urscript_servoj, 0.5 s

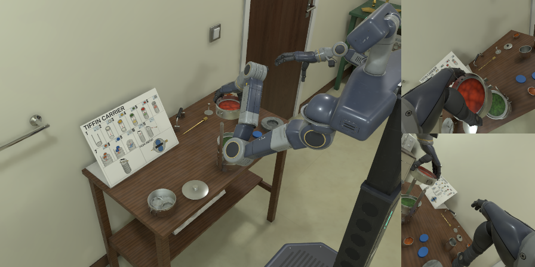R joints 94 67 -80 113 100 -45 -29, 472 -270 358, 41 29 -86, 71 49 50, 96, tips 15 -28 114, 22 121 114, 4 121 116, -13 122 112, -28 115 94. L joints 18 58 -48 102 25 -106 41, 525 82 334, 1 0 -100, -100 4 -1, 96, tips 15 13 122, 21 -111 120, 4 -112 124, -13 -108 121, -28 -103 103. Torso joints 664. Base. Camera -309 1178 1255, 53 -58 -62, -74 -68 0
servoj([1.6406, 1.1755, -1.3907, 1.9652, 1.7521, -0.7910, -0.5058]) # right
rq_move(0) # right
set_thumb([0.015, -0.028, 0.114]) # right
set_index([0.022, 0.121, 0.114]) # right
set_middle([0.004, 0.121, 0.116]) # right
set_ring([-0.013, 0.122, 0.112]) # right
set_little([-0.028, 0.115, 0.094]) # right
servoj([0.3061, 1.0067, -0.8391, 1.7846, 0.4361, -1.8519, 0.7143]) # left
rq_move(0) # left
set_thumb([0.015, 0.013, 0.122]) # left
set_index([0.021, -0.111, 0.120]) # left
set_middle([0.004, -0.112, 0.124]) # left
set_ring([-0.013, -0.108, 0.121]) # left
set_little([-0.028, -0.103, 0.103]) # left
set_torso([0.664])
set_base([0.000, 0.000, 0.0000])

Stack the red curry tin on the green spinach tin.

servoj([1.6418, 1.1745, -1.3909, 1.9654, 1.7526, -0.7912, -0.5072]) # right
set_little([-0.028, 0.118, 0.091]) # right
servoj([0.2812, 0.9964, -0.8545, 1.7934, 0.4150, -1.8711, 0.7473]) # left
rq_move(4) # left
set_thumb([0.010, -0.002, 0.124]) # left
set_index([0.020, -0.099, 0.124]) # left
set_middle([0.005, -0.096, 0.126]) # left
set_ring([-0.012, -0.099, 0.123]) # left
set_base([0.000, 0.000, -0.0001])
